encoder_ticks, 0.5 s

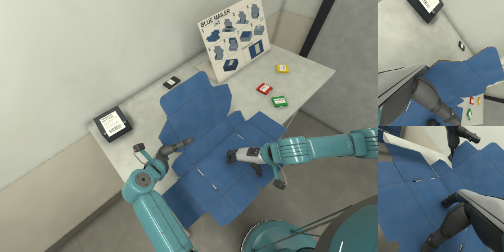R joints 30 15 -55 109 7 -83 41, 420 -20 18, -2 -1 -100, 95 32 -3, 96, tips 15 -12 123, 21 105 125, 3 105 125. L joints 44 15 -14 65 74 -72 66, 599 100 143, -8 -100 -6, -65 0 76, 96, tips 15 12 123, 21 -106 124, 5 -109 125. Torso joints 360. Base. Camera 319 256 675, 48 -32 -82, -66 -75 -10
2386,2222,1423,3293,2125,1105,2512,96,15,-12,123,21,105,125,3,105,125,2547,2220,1891,2785,2885,1227,2799,96,15,12,123,21,-106,124,5,-109,125,360,0,0,2048

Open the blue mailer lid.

2391,2216,1425,3270,2148,1100,2503,96,15,-12,123,21,106,124,6,107,127,2396,2325,1874,3194,2843,1119,2966,96,15,12,123,21,-105,125,4,-104,126,360,0,0,2048
